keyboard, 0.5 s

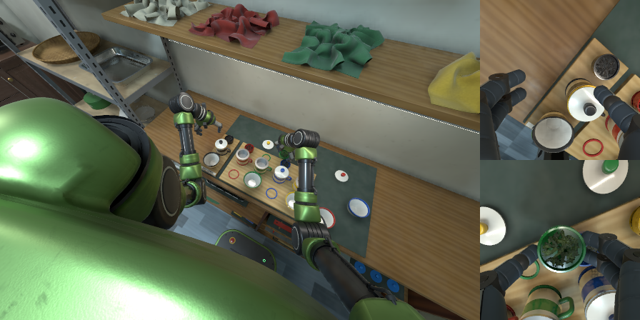R 229 698 454, 13 98 12, 67 0 -74, 46, tips 0 -31 145, 12 32 147, -12 32 146. L -158 636 554, -1 98 22, 100 0 7, 79, tips 0 49 145, 12 -48 147, -12 -47 147. Base. Camera 1630, 0 86 51, 100 0 0

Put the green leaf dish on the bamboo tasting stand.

R> a53 f27 w10 q3 x15 L> a51 f5 w30 i3 e2
